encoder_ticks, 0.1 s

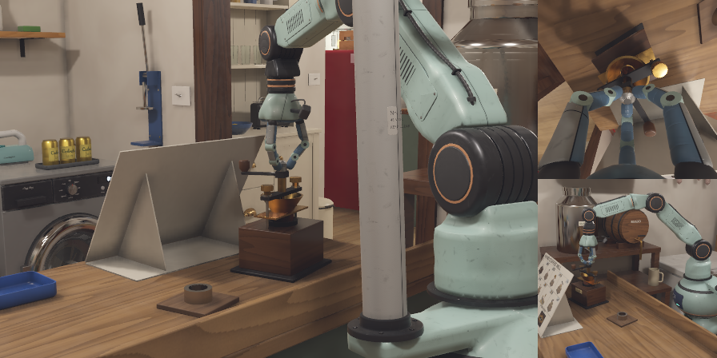R joints 1 37 65 0 72 -65, 612 -17 229, 0 -1 -100, 44 90 0, 17, tips 0 -16 146, 14 8 146, -14 7 146. Torso joints 312. Base. Camera -760 713 457, 88 -45 -17, -45 -89 -1
2064,2475,2793,2045,2865,1306,17,0,-16,146,14,8,146,-14,7,146,312,0,0,2048

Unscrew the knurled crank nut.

2064,2471,2797,2047,2862,986,2,0,-5,141,2,1,139,1,1,138,312,0,0,2048
